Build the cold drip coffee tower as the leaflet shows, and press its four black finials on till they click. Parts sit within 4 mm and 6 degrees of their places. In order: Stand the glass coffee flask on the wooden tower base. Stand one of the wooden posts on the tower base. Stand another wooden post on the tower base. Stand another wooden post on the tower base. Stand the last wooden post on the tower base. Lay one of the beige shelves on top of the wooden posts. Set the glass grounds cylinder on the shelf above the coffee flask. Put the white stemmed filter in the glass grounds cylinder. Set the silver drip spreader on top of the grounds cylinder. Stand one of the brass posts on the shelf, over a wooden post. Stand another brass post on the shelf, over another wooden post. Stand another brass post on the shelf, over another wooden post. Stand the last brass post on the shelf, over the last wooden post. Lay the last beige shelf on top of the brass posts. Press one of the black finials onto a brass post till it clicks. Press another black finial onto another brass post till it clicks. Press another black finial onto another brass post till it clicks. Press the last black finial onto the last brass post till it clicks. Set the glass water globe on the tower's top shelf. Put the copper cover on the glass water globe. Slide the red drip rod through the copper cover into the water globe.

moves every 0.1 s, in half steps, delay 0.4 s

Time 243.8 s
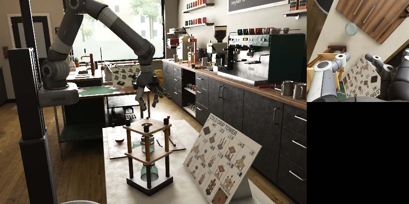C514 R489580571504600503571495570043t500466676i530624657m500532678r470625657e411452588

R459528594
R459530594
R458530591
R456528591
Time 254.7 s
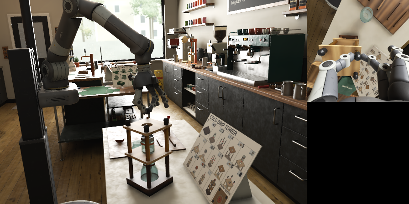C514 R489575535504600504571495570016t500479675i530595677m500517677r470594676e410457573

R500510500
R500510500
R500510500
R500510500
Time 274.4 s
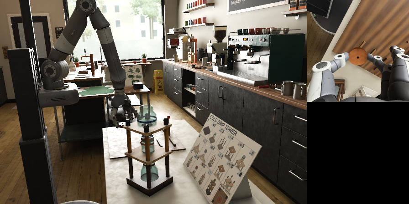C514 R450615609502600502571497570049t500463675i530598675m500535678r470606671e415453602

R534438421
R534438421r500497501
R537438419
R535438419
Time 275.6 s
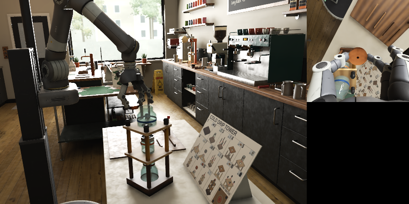C514 R472572555502600502571497570049t500463675i530594676m500535678r470595676e396446585

R535444419
R534454423
R530468426
R525494443
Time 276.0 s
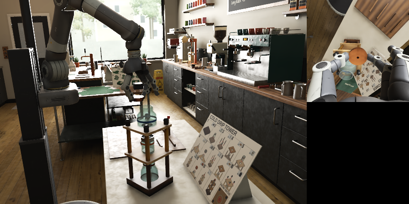C514 R479558537502600503571497570049t500463675i530594676m500535678r470595676e399449579

R517518459
R509536480
R504544495
R499538502
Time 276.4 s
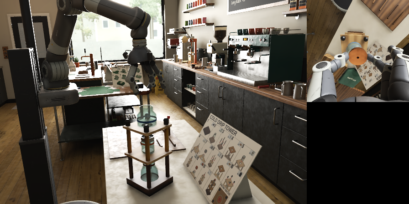C514 R486548520502600503571497570049t500463675i530594676m500535678r470595676e405455571

R499522502
R499510502
hold
R500500500
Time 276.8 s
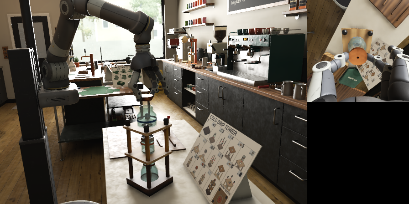C514 R488555514502600503571497570049t500463675i530594676m500535678r470595676e409460566

hold
hold
R500500500
R498504499
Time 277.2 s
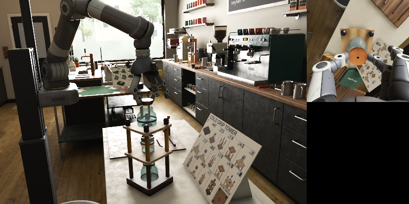C514 R488558514502600502571497570049t500463675i530594676m500535678r470595676e409460566

R498508499
R498510499
R498510499
R497508501
R499508502
R500508500
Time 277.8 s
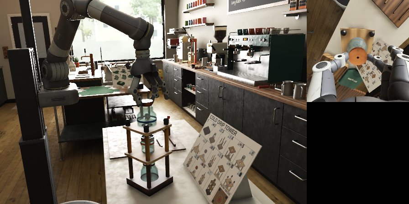C514 R488560514502600502571497570049t500463675i530594676m500535678r470595676e409460566

R500510500
R500510500
R499506502
R499504502
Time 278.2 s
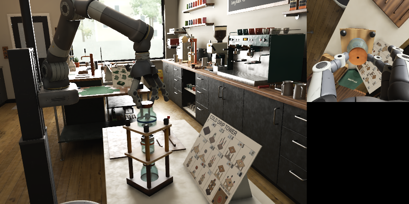C514 R488562514502600502571497570049t500463675i530594676m500535678r470595676e409461566

hold
hold
Rt500516496m500475493
R500502500t500499500m500499500
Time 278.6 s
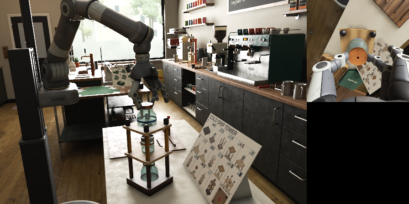C514 R488563514502600502571497570049t500463675i530594676m500535678r470595676e410461565

Rt500498500m500501500
Rt500498500m500502500
Rt500497500m500503500
Rt500492500i500509496m500508500r500508496
Rt500488500i500517491m500511500r500518490
Rt500491500i500517490m500508500r500520488
Ri500516489r500518488
R500496500i500514490r500512491
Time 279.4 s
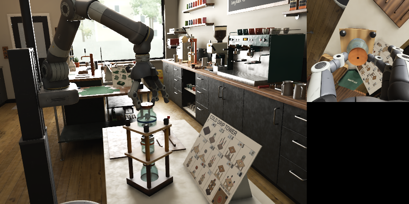C514 R488563514502600502571497570057t500459675i530595676m500539678r470596676e410461565

R500476500i500510492r500507494
R499452502i500506495r500503497
R500442513i500503497r500504496
R504446527
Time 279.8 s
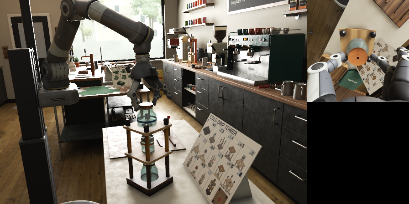C514 R488563514502600502571497570075t500450675i530615664m500548678r470619662e410461565

R512466554
R518490580t500504500m500496500r500504496
R520512595t500512500i500501500m500488500
R520524599m500488500
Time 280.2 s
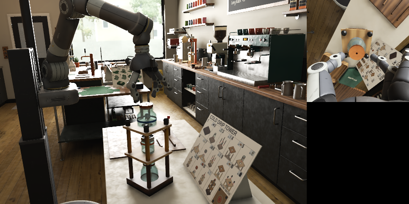C514 R488553516502600502571497570076t500449675i530624658m500548678r470621661e408459567

R520532601t500512500m500488500r500504496
R522534600m500499500
R520536599t500507499i500497502m500488497r500503497
R520538599t500502500i500499500m500497500r500505496
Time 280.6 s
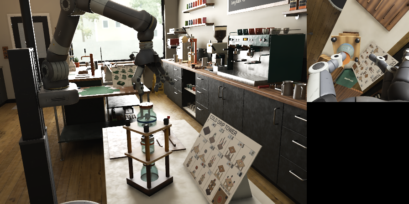C514 R492552533502600502571497570063t500455675i530625657m500541678r470620661e407455575

R520536599t500504501i500501499m500496501
R520536599503500499500t500510498i500499501m500488497r500503497
R520536599t500502500i500501499m500499500r500503497
R520538599t500508498i500498502m500489497r500501499
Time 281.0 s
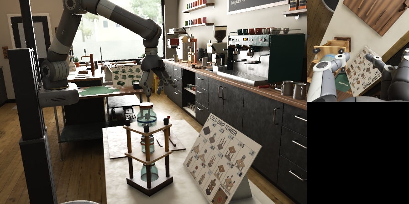C514 R497560555502600502571497570042t500465675i530623658m500531677r470619662e409453582

R520538599t500498501i500502499m500506502r500503497
R520536599r500505496e524512523
R518536599
R520536599
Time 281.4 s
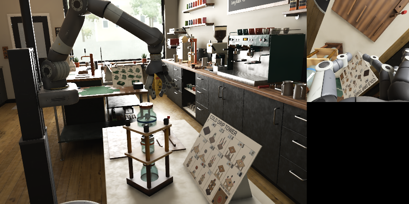C514 R502568578502600503572497570031t500470675i530623658m500525676r470620661e413454588

R520536599
R520536599r500503497
R520536599
R521536597
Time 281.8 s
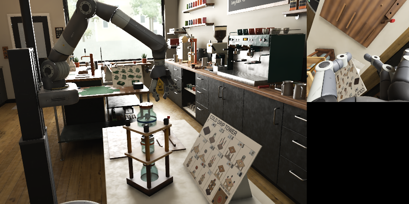C514 R507577600502600503572497570036t500469675i530625657m500529678r470622659e420457594

R521538597501500496500
R519540597
R518546594
R520554588
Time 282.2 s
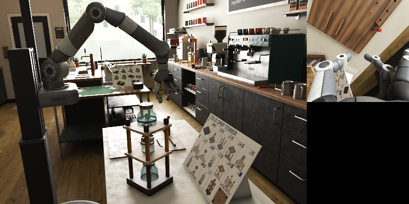C514 R511584619502600503572497570037t500469676i530625657m500529678r470623659e428463603

R516562573
R510566552
R506560527
R503550509
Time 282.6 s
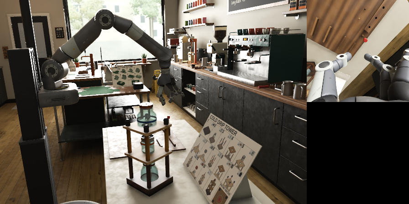C514 R517595643503600503572496570037t500469676i530625657m500529678r470622659e435470613

R500534500
R498524499
hold
hold
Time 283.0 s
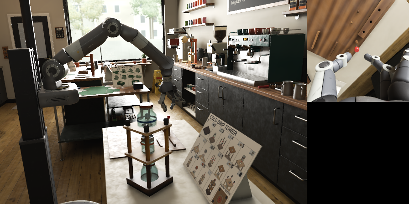C514 R519607653503600503572496570037t500469676i530625657m500529678r470622659e442481620

hold
hold
hold
R499514497
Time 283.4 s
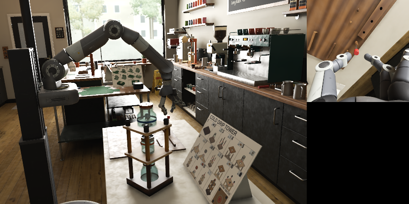C514 R519613653503600503571495570037t500469676i530625657m500529678r470622659e444484621

R497526495
R497530497
R498524499t500503500m500496500r500502498
R500516500t500504500m500495500
R500512500t500504500m500495500
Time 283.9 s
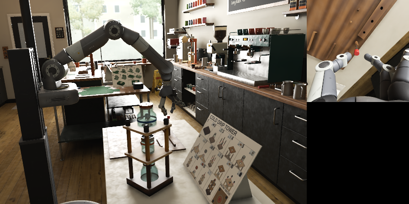C514 R519615653503600503571495570037t500469676i530625657m500529678r470622659e445484621

Rt500504500m500495500r500503497
Rt500504500m500495500
Rt500504500m500495500
R500500500t500504500m500495500
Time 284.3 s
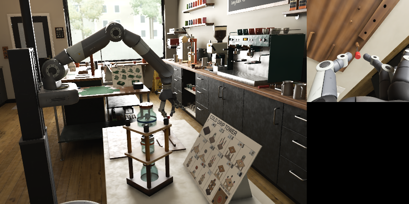C514 R519620652503600503571495570031t500472675i530625657m500526678r470621660e446487621

Rt500504500m500495500
Rt500504500m500495500
Rt500504500m500495500
Rt500504499i500499501m500492497
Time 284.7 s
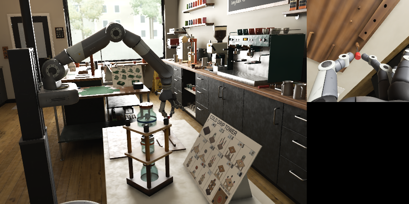C514 R518620652503600503571495570021t500476675i530625657m500520678r470621661e446487621

Rt500515494i500496503m500476488r500501499
Rt500525488i500493506m500462478r500497503
Rt500528486i500493506m500459475r500494505
Rt500528486i500492506m500459475r500493506
R500496500i500492506r500493505
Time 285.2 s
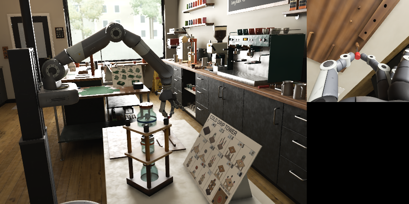C514 R519620652503600503571495570014t500479676i530625657m500516679r470621661e446487621

R500486500i500492506r500494504
R500470500i500492505r500494504
R500448500t500527487i500492505r500494504
R499426497
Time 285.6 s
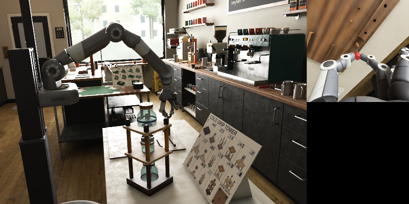C514 R519620652503600503571495570011t500481675i530617664m500515677r470615665e446487621

R497410491i500494503r500497502
R494404479
R491408455i500496502
R488416435i500495502
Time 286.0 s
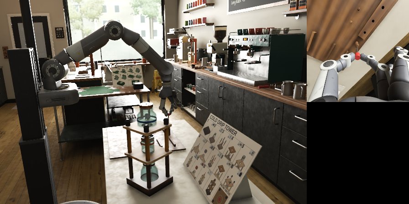C514 R519614652504600503571495570011t500481675i530606671m500515677r470607671e444484620

R486426422r500501499
R484434415
R481440410i500498501r500500499
R482442406i500498501r500497501
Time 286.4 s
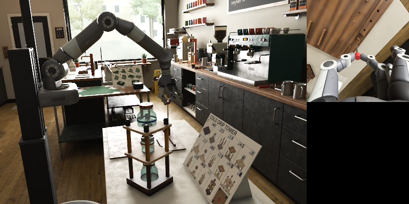C514 R517593647504600503571495570011t500481675i530600674m500515677r470604673e436471616

R482444406r500495502
R482444406r500494503
R482444406r500494503
R480444405
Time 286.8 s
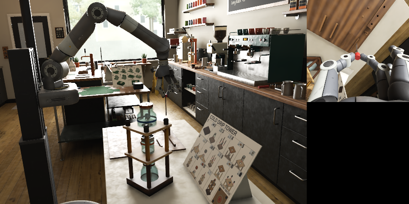C514 R513578629504600504571495570011t500481675i530596676m500515677r470604672e426461607

R480444405
R482444408
R484444408
R482446408
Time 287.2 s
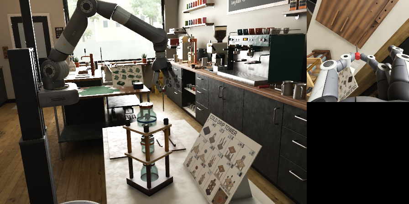C514 R509566608504600504571495570011t500481675i530595676m500515677r470598675e417454600

R482444406
R482444406
R482444408
R482446408e487500470
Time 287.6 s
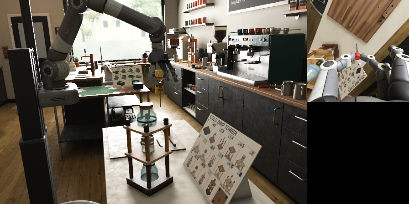C514 R505553587504600504571495570011t500481675i530595676m500515677r470596676e409450594

R482446408
R482446406
R484444408
R482444408
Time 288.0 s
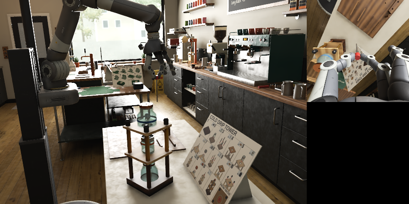C514 R500540567504600504571495570011t500481675i530595676m500515677r470596676e405449590

R482446406500500500500
R482450406
R482458408
R482470414
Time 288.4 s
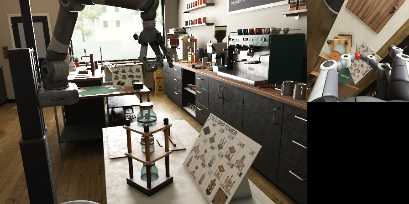C514 R496528546504600504571495570011t500481675i530595676m500515677r470596676e403450583

R485496430
R491520451
R496540473
R500546494
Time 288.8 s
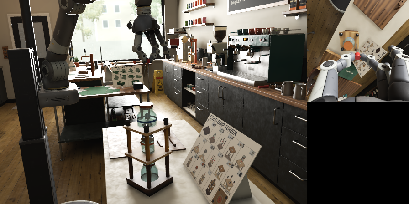C514 R491517525504600504571494570011t500481675i530595676m500515677r470596676e405454575

R499538502
R499524502
R500510500
R500502500
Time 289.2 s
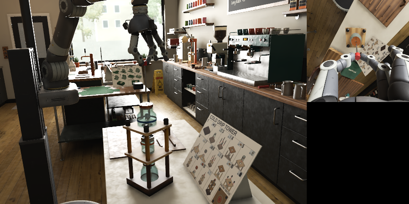C514 R489520514504600504571495570011t500481675i530595676m500515677r470596676e407457570

hold
hold
hold
R500502500
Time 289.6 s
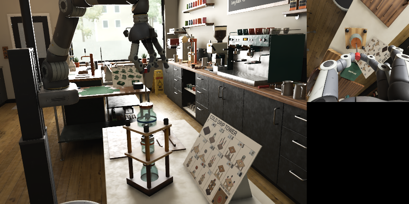C514 R489526514503600504571495570011t500481675i530595676m500515677r470596676e407457570

R498506499
R498508499
R498508499
R498508499
R498508499
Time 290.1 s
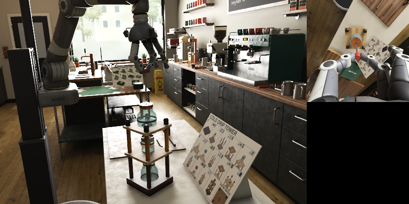C514 R489526514504600504571495570011t500481675i530595676m500515677r470596676e407457570

R498508499501500498500
R500508500
R500508500
R500508500
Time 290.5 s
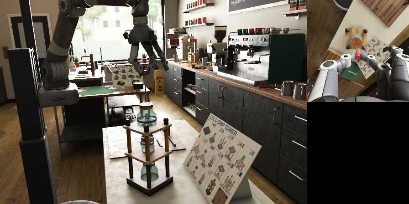C514 R489528513504600504571495570011t500481675i530595676m500515677r470596676e407457570

R500508500
R497508501
R497506501
R500502500
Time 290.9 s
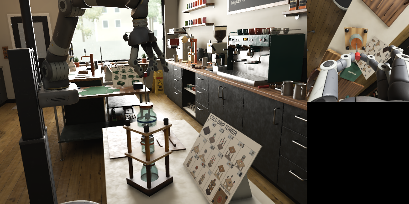C514 R489530513504600504571494570011t500481675i530595676m500515677r470596676e406457570

hold
hold
R500520500
R499544502
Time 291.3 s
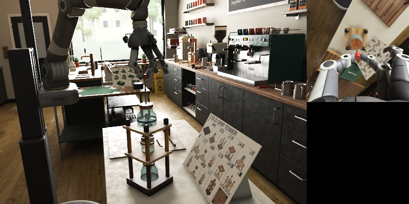C514 R488532513504600504571494570011t500481675i530595676m500515677r470596676e406457570

R499558502
R500560500
R500562500
R500560500
R499552502
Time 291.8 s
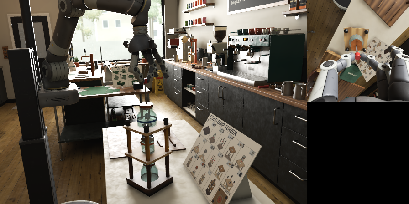C514 R488538514504600504571494570011t500481675i530595676m500515677r470596676e406457569

R499544502
R499532502
R500522500
R500510500
